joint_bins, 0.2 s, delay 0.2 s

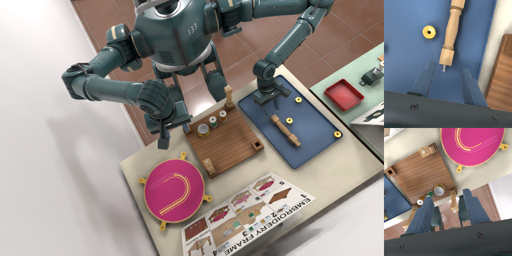R joints 125 19 -98 69 -60 105 -128, 488 -93 348, 0 0 -100, 0 -100 0, 48. L joints 104 67 -114 132 -116 75 -95, 406 274 69, 36 10 -93, 28 -96 0, 42. Torso joints 324. Base. Camera 785 -4 982, -42 -6 -91, 27 95 -18

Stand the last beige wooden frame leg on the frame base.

128 128 128 128 128 128 128 112 128 128 128 128 128 128 128 97 128 128 128 128
